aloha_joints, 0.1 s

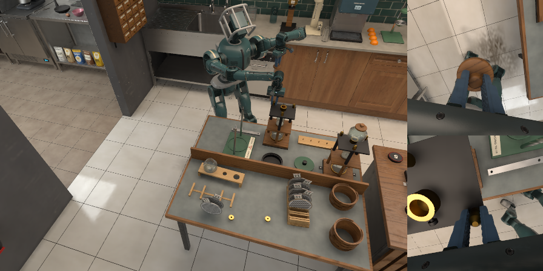R joints 103 3 -94 48 101 -96 91, 578 -29 311, 1 0 -100, -72 -70 -1, 17. L joints 122 55 -85 124 -57 104 -91, 309 201 397, 2 0 -100, 26 -96 1, 20. Torso joints 399. Base. Camera 1606 -1054 1480, -62 29 -73, 47 88 -5
[2.128, 0.968, -1.481, 2.162, -0.999, 1.822, -1.592, 0.18, 1.798, 0.050, -1.644, 0.832, 1.768, -1.673, 1.582, 0.15, 0.399, 0.000, 0.000, 0.000]

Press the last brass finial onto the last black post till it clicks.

[2.129, 0.966, -1.480, 2.157, -0.998, 1.824, -1.594, 0.08, 1.792, 0.044, -1.644, 0.821, 1.768, -1.678, 1.574, 0.00, 0.398, 0.000, 0.000, 0.000]
